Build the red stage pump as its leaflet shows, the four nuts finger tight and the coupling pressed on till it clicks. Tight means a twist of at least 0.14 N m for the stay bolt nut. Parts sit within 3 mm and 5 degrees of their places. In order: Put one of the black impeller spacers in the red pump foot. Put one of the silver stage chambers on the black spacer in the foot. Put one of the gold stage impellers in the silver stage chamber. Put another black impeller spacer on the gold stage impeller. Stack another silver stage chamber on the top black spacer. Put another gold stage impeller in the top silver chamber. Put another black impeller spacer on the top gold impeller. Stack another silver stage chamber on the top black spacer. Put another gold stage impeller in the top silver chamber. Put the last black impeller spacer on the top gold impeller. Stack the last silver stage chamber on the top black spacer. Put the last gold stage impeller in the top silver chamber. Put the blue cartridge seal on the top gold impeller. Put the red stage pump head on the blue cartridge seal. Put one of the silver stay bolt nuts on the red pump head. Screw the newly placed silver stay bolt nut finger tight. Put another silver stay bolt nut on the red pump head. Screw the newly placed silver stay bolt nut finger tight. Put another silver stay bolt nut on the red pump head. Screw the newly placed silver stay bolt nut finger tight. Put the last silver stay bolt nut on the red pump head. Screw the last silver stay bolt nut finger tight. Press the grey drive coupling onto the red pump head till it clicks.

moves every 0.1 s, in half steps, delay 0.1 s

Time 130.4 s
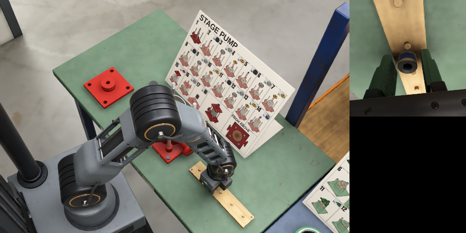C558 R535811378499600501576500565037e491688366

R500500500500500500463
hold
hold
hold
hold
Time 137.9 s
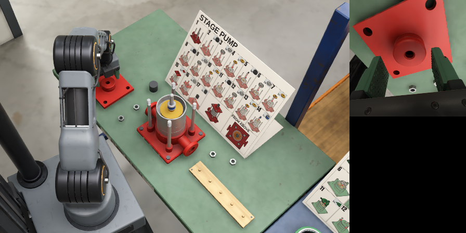C558 R443802474500600501588500548064e444694411

R506536500
R504544502
R501538502
R500522500
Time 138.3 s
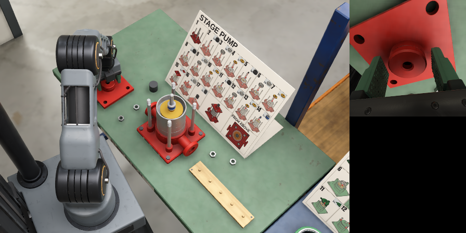C558 R444810474500600500588500548064e444698414

hold
hold
R500500500500500500460
R500500500500500500460
R500500500500500500460
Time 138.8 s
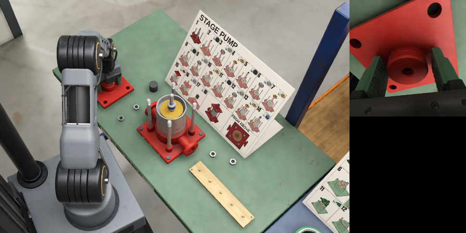C558 R444812474500600501588500548064e444699415

R500500500500500500460
R500500500500500500460
R500500500500500500490
R500500500500500500490
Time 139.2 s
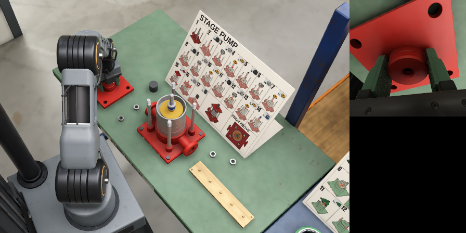C558 R444812474500600501588500548051e444699415

R500500500500500500490
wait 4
R503478497
R509452492
R529420478
R548400461
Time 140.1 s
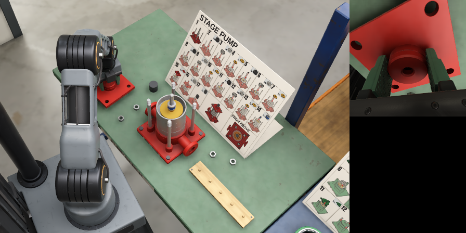C558 R445807473500600500588500548050e445697413

R560386451
R562384449
R563388448
R565394447
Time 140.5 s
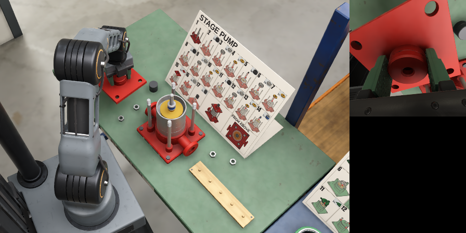C558 R458785462499600500588500548050e449684397

R563394448
R563394448
R566396445
R569400443
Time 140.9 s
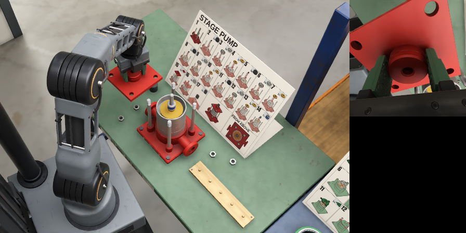C558 R472764451499600500588501548050e451676380

R572406440
R575414437
R584444432
R586476431
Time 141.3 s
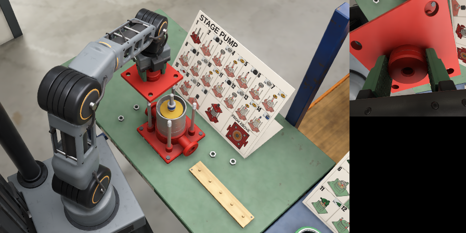C558 R488747438499600500588501548050e450672367

R565506447
R541516468500500497500
R517508486
hold
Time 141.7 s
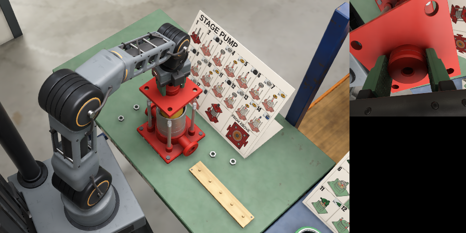C558 R501750428500600500588500548050e451672364

R500488500
hold
R500492500
R499504498500506500500
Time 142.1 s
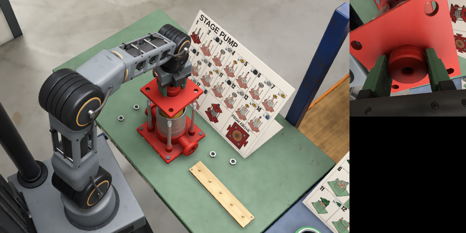C558 R501751428500600500588500548050e451672364

R499522498500510500500
R500538500500508500500
R500542500
R499532498
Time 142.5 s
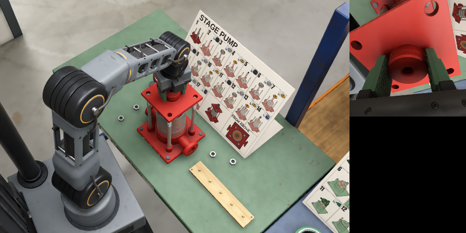C558 R501759428500600500590500543050e452673366

R499520498
R499518498
R499522498
R499520498
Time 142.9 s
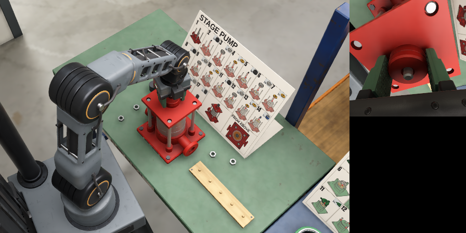C558 R501766428500600501590500543050e455673369

R499510498
R500498500
hold
hold
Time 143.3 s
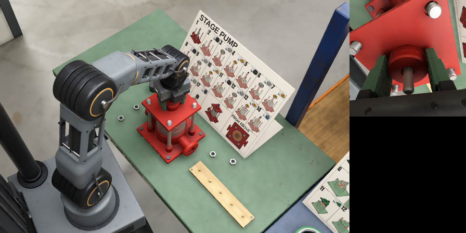C558 R501770428499600500590501543050e456674371

R500496500502498499500
R500500500502496499500
R500504500502500499500
R500504500502506499500
R500506500502504499500
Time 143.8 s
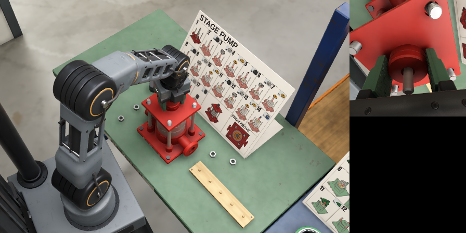C558 R501770428499600500590501544050e457674371

R499506498502500499500
hold
hold
R500490500500500500500
hold
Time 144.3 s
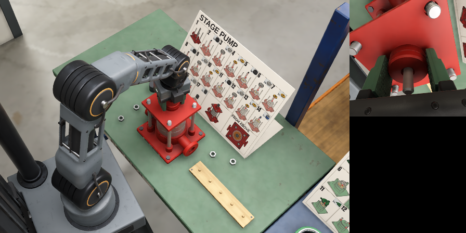C558 R501770428499600501590500543050e456674371

hold
hold
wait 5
R499500498500500500512
hold
